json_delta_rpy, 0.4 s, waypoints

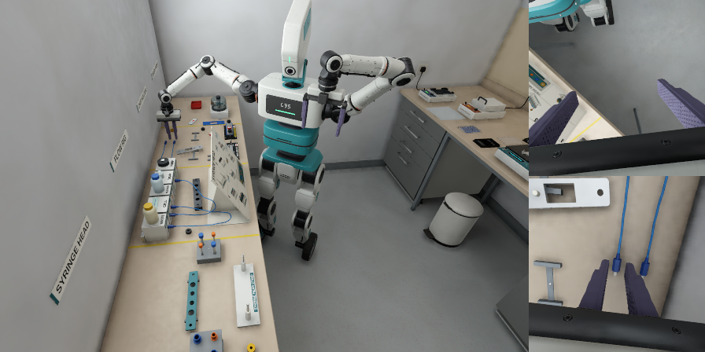R 185 -700 47, 0 0 -100, 53 -85 0, 26. L 306 213 409, 0 0 -100, 0 100 0, 128. Base. Camera 1316 442 985, -70 -33 -63, -43 90 2

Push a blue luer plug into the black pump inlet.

{"right": {"position": {"x": 0.4, "y": 0.4, "z": -34.1}, "rotation": {"roll": -0.1, "pitch": -0.1, "yaw": 0.1}}, "base": {"forward": -0.1, "left": 0.0, "turn_left": 0.0}}
